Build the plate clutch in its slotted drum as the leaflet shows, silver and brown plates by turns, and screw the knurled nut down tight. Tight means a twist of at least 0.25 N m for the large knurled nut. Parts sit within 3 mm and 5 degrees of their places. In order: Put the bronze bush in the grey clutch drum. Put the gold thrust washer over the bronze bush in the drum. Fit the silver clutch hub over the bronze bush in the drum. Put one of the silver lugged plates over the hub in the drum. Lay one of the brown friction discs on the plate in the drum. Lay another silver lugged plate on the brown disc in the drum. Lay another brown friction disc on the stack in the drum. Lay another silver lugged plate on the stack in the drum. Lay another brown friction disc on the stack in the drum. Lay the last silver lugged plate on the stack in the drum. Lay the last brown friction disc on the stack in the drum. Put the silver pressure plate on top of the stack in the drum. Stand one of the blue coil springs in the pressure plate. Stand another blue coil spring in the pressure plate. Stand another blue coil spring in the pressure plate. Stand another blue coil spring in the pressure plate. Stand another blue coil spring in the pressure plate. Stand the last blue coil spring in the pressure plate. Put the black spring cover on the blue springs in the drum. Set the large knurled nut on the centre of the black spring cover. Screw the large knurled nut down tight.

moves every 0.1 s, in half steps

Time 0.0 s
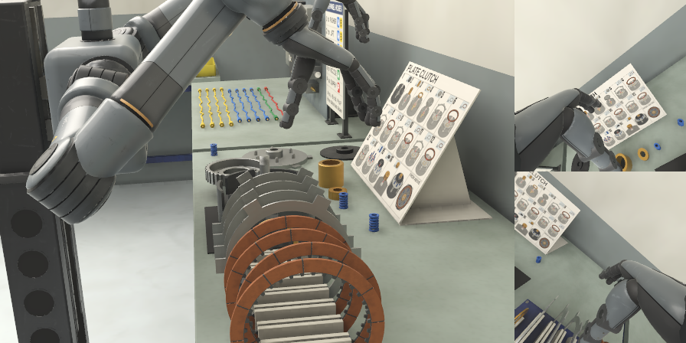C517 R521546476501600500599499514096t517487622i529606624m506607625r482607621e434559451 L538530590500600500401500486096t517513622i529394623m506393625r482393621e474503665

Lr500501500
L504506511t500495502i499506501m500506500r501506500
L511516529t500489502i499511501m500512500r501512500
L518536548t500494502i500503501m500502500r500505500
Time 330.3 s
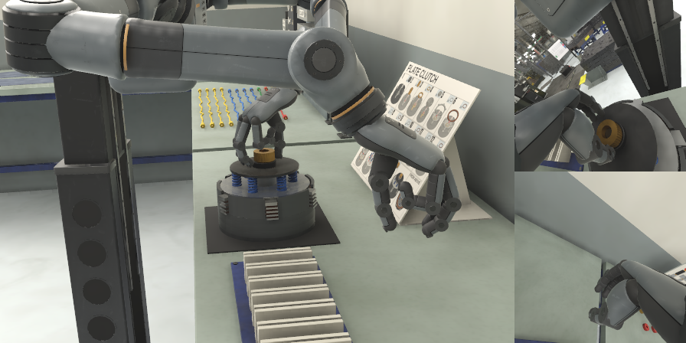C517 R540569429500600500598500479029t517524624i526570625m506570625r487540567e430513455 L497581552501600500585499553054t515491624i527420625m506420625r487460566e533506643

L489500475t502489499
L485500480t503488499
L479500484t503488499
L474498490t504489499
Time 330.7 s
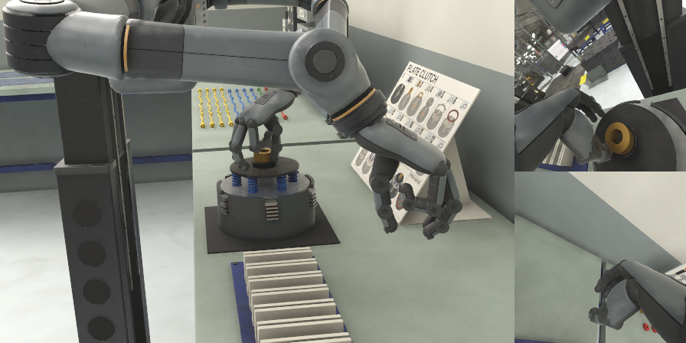C517 R540569429500600500598501479029t517524624i526570625m506570625r487540567e430513455 L495581547501600500585499552050t513486623i527420625m506420625r487460566e533506638

L470498498t506490500
L470498504
L471500511t508496500
L474502519t508500501
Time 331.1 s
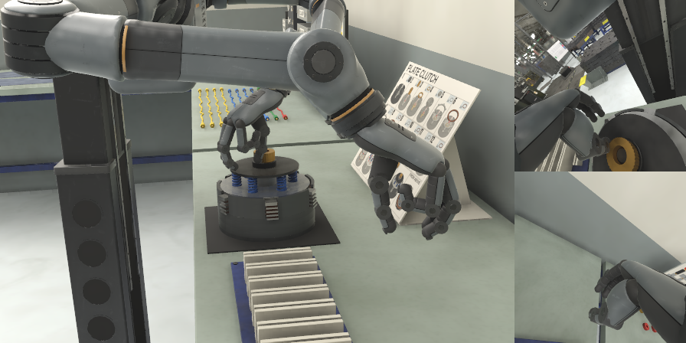C517 R540569428500600500598500479029t517524624i526570625m506570625r487540567e429513455 L489581547501600500585499552039t516476622i527420625m506420625r487460566e533506636

L481502522t507504501
L486502527t505508501
L494502528t503511501
L502502529t501512501
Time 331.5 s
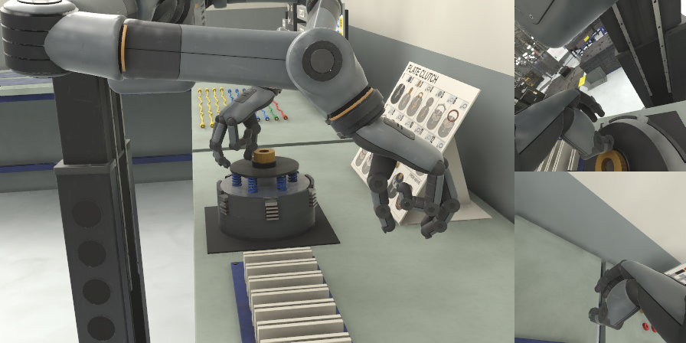C517 R540569429500600500598500479029t517524624i526570625m506570625r487540567e429513455 L486581552501600500585499552040t522477623i527420625m506420625r487460566e533504639

L509504528t499514501
L517504525t498514501
L523502521t496514501
L529502513t494512500
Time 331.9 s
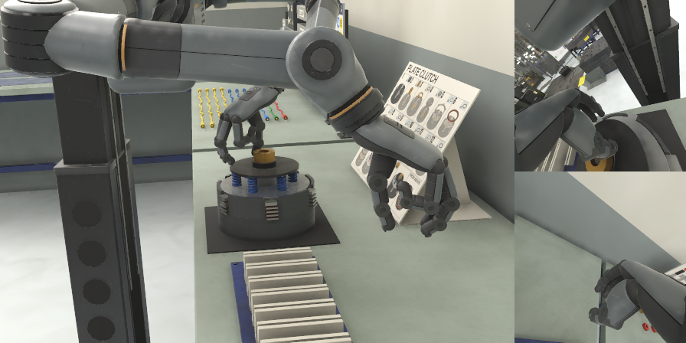C517 R540569429500600500598500479029t517524624i526570625m506570625r487540567e430513455 L489581557501600500585499553052t522488624i527420625m506420625r487460566e533504645

L532502506t493509500
L529500498t493505499
L526500492t495501499
R498500499 L521500488t497498499
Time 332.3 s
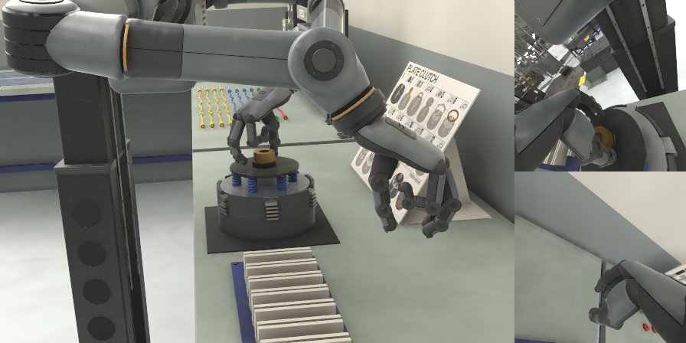C517 R540569429500600500598500479029t517524624i526570625m506570625r487540567e430513455 L495581556501600500585499553058t515494623i527420625m506420625r487460566e532505647

R500500500 L522500486t499495500
L526500490t501494501
L523500497t502494501
L509500509t502496500
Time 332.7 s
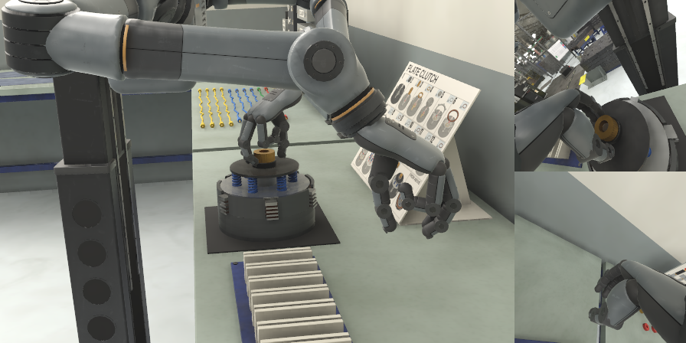C517 R540569429500600500598500479029t517524624i526570625m506570625r487540567e430513455 L499581554501600500585499553051t516488624i527420625m506420625r487460566e533506646

R499498502 L496500514
hold
hold
hold
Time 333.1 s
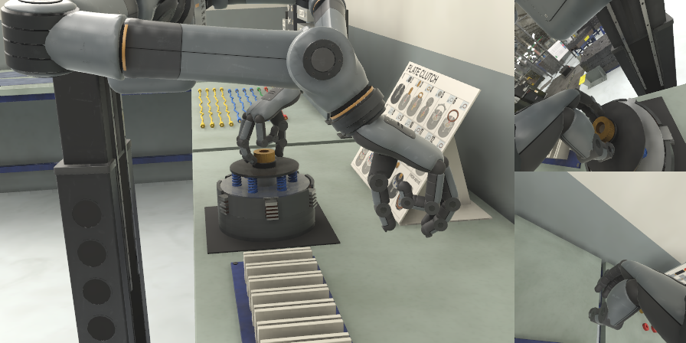C517 R540569429500600500598500479029t517524624i526570625m506570625r487540567e429513455 L499581556501600500585499552050t517486623i527420625m506420625r487460566e532506647

Lt500499500i500502500m500502500
Lt500493500i499507500m500508500
Lt500488500i499513500m500512500
Lt500489500i499512500m500512500
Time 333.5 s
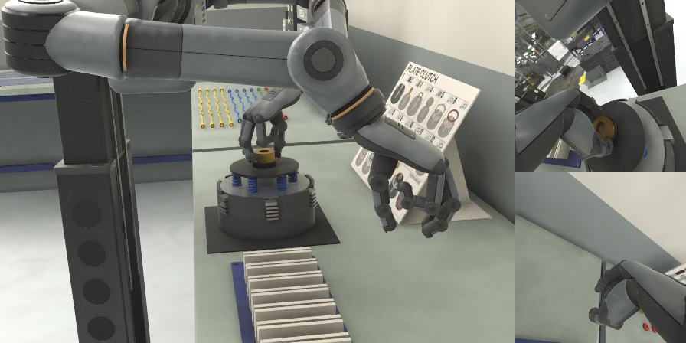C517 R540569429500600500598500479029t517524624i526570625m506570625r487540567e429513455 L499581556501600500585499553036t516480624i526427626m506428625r487460566e532506647

Lt500501500i500501499m500506500
Lt501488497i499508497m500506497r500500499
Lt503471491i499516495m500512494r500500497
Lt505458484i498523493m500519491
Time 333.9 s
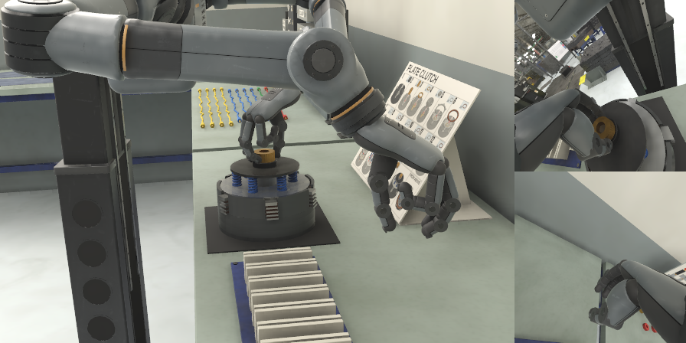C517 R540569429500600500598500479029t517524624i526570625m506570625r487540567e429513455 L499581556501600500585499553033t516479623i526428625m506430624r487460564e532506647

Lr500500497
L499500502500512500500t505460484i498524493m500519493r500500497
L499500502500528500500r500500497
L499500502501536498500t506460484r500500497
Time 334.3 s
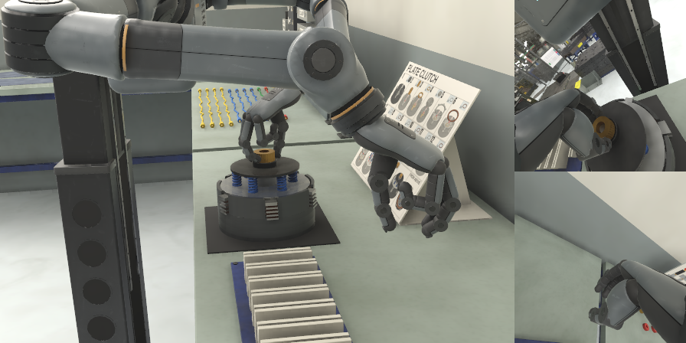C517 R540569429500600500598500479029t517524624i526570625m506570625r487540567e430513455 L499581556501600499591500541032t516478623i526428625m506431624r487460561e533507645

L499500502501538498500
L501500503503538499500r500499497
L501500503502536501500
L501500503500536500500
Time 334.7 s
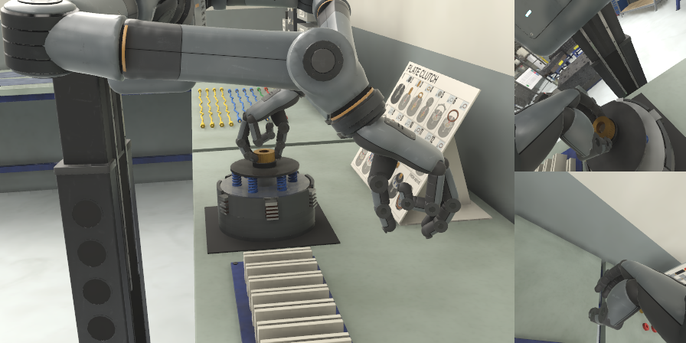C517 R540569429500600500598500479029t517524624i526570625m506570625r487540567e429513455 L498581556500600500598500517032t516478623i526428625m506431624r487459558e533508638

L501500503501538498500t506461485m500518493r500499499
L501502503501538498500
L501502503501538498500
L503500503501536498500
